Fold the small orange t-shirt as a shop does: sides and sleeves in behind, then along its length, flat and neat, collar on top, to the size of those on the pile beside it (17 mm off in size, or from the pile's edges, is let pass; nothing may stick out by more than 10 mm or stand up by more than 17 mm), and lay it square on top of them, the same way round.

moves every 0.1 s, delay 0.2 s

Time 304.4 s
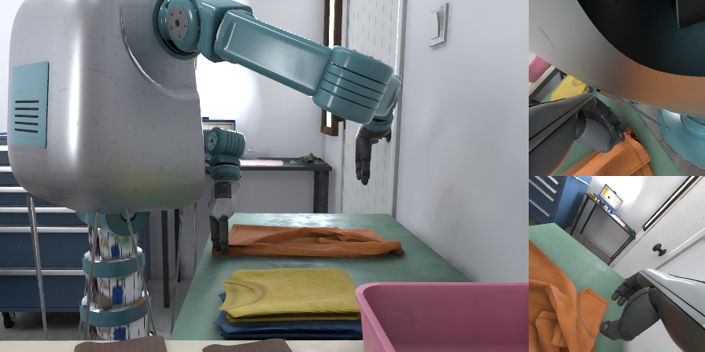C509 R558536511500600502512498599041t515519625i521575626m504575626e534492418 L478571486500598521492480598000t513456622i521445624m505446625e436516555

hold
hold
hold
R501502502
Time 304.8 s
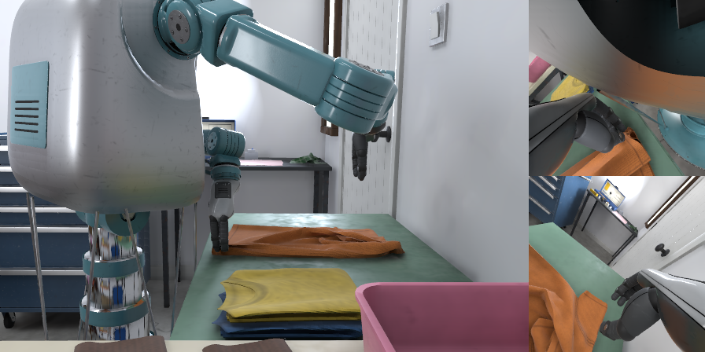C509 R558535512500600500512500599041t515519625i521575626m504575626e534494421 L478571485500598521492480598000t513456622i521445624m505446625e436516555

R501506505i500501500m500501500
R501510509
R501513512t500499500
R501516514500499499500
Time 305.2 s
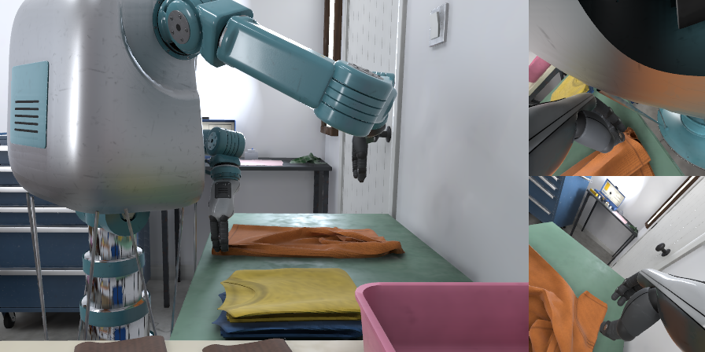C509 R558538515500600500512500599042t515519625i522575626m504575626e534496423 L478571485500598521492480598000t513456622i521445624m505446625e436516555

R502519515i500501500m500501500
R502519514500499500500
R501520513500499500500t500499500
R501519513
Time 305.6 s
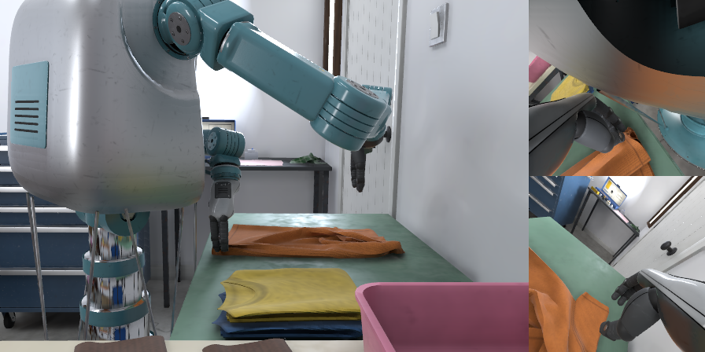C509 R559546521500600500510500599044t515518625i522576626m504576626e534502430 L478571486500598521492480598000t513456622i521445624m505446625e436516555

R501519511500499500500t500499500m500501500
R502519510
R501519509500499499500t500499500i500501500
R501519507500499499500
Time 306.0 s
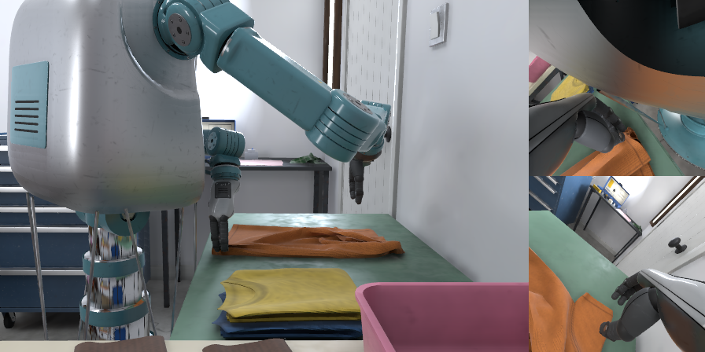C509 R560554526499600500509500600045t515517625i522576626m504577626e532506436 L478571486500598521492480598000t513456622i521445624m505446625e436516555

R500519506501499500500
R500518505501499500500
R500518504500499500500
R500518503
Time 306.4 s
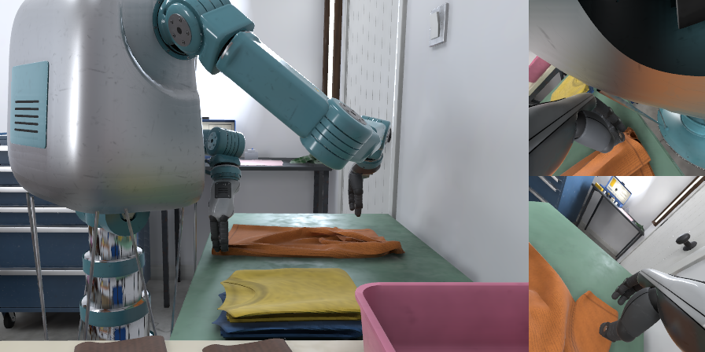C509 R560563529500600500507500600046t515516625i522577626m504577626e531510439 L478571485500598521492480598000t513456622i521445624m505446625e436516555

R500518502500499500500
R500516501
R500513501
R500510501500499499500
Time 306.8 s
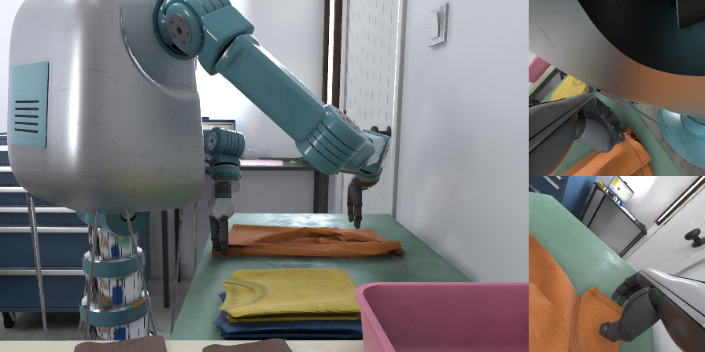C509 R560569529500600500506500600046t515516625i522577626m504577626e529512442 L478571485500598521492480598000t513456622i521445624m505446625e436516555

R500507500
R500503500500500500500
hold
hold
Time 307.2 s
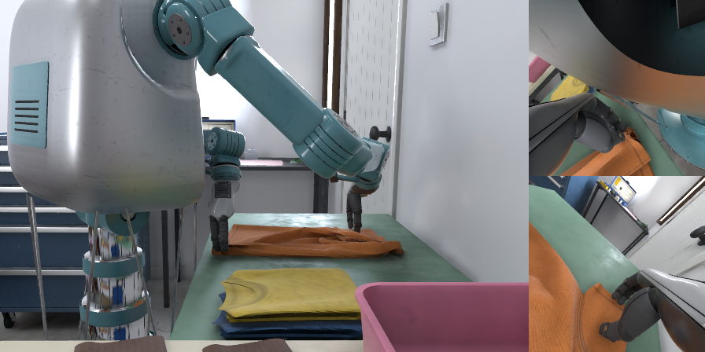C509 R560573530500600500505500600046t515516625i522577626m504577626e528513443 L478571485500598520492480598000t513456622i521445624m505446625e436516555

hold
R500501500
R500502500
R500502500
R500502500
R500503500
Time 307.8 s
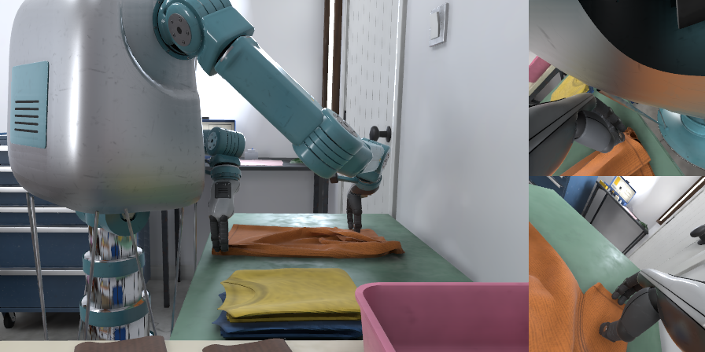C509 R560573530500600500506500600046t515516625i522577626m504577626e528513443 L478571486500598520492480598000t513456622i521445624m505446625e436516555

R500503500
R500502500
R500503500
hold
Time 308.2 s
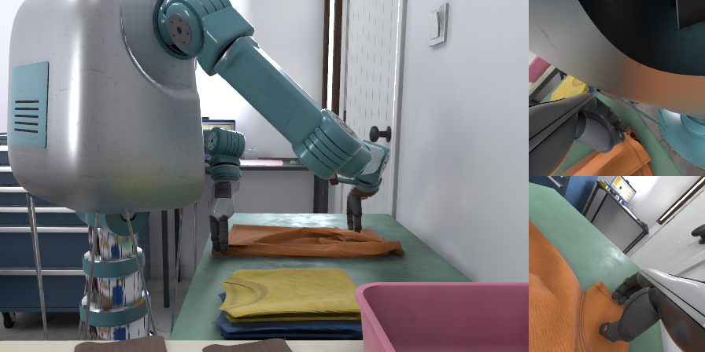C509 R560574530500600500505500600046t515516625i522577626m504577626e528514443 L478571485500598520492480598000t513456622i521445624m505446625e436516555

Rm500501500
Rt501500500i499501500
hold
Ri499501500m500501500
Ri500501499
Rt501503500i500498500m500499500
R500503499t501508499i500495499m500498499
Rt501516497i500489499m500495499
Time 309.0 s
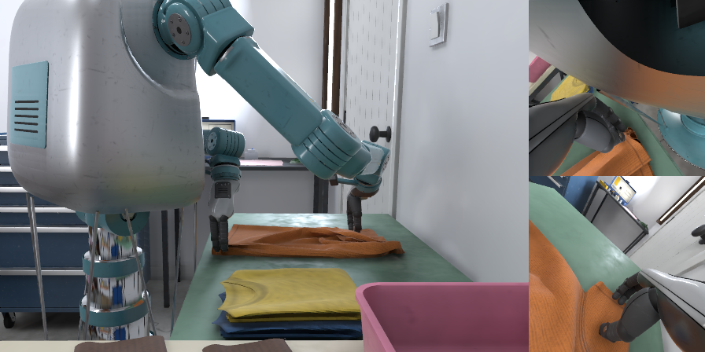C509 R560574530500600501505499600046t515516624i521577625m504577625e528514443 L478571485500598520492480598000t513456622i521445624m505446625e436516555

Rt502522495i500486497m500493498
Rt501520495i500487497m500492499
Rt501511498m500494500
R500502500t500500501i500498501
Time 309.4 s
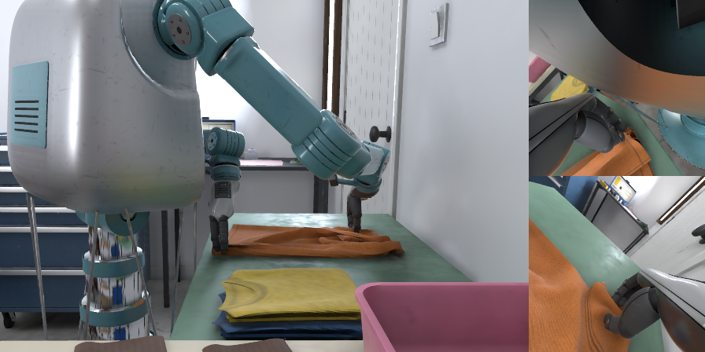C509 R560575530500600500505500600011t517539620i521562622m504568623e528514443 L478571486500598520492480598000t513456622i521445624m505446625e436516555

Rt499495503i500501502
R500503499t499494502m500499501
Rt499495502i500502501m500499501
Rm500499501
R500503499t500495501i500504501m500500501
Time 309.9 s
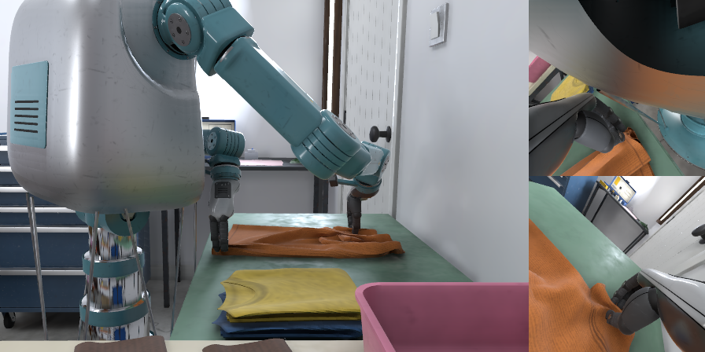C509 R560575530501600501505499600014t516534622i521561624m504565624e528514443 L478571485500598521492480598000t513456622i521445624m505446625e436516555

Rt499492502i500507502m500503501
Rt499490502i500508502m500505501
Rt500491501i501507501
R500503499t500492501i501507501m500504501
Rt500493501
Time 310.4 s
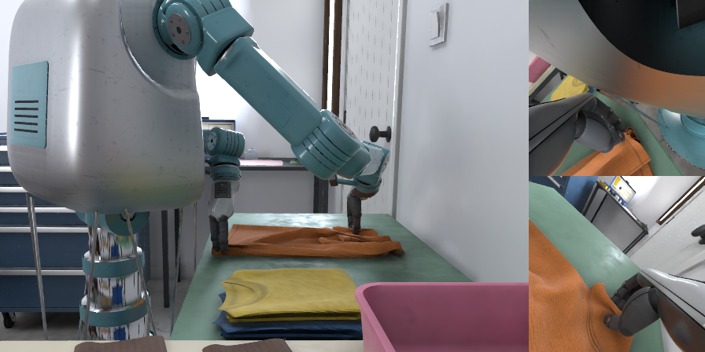C509 R560574530501600501506499600025t515527624i521566625m504569625e528514443 L478571485500598521492480598000t513456622i521445624m505446625e436516555

Ri500505501
Rt500500501i500500501m500498500
R500503499t501508499i500496499
Rt501516496i500490497m500495498
R500503499t502521494i499487496m500494498
